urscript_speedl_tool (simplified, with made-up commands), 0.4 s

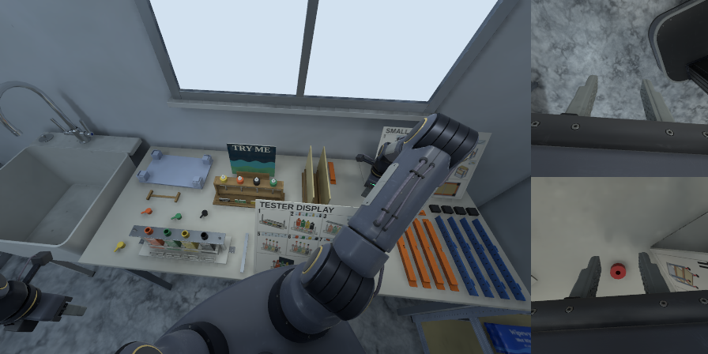R 437 728 494, 0 100 0, 58 -1 82, 46. L -501 616 51, 0 100 0, 100 0 -9, 52. Base. Head -25 52. Camera 799, 0 79 61, 100 0 0

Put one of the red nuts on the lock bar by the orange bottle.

right: speedl(in_tool([-0.037, -0.005, -0.023, 0.00, 0.00, 0.00]), a=5)
right: rq_move(148)
left: speedl(in_tool([0.000, 0.000, 0.000, 0.00, 0.00, 0.00]), a=5)
left: rq_move(133)
set_base([0.000, 0.000, 0.000])
set_head([0.00, 0.00])
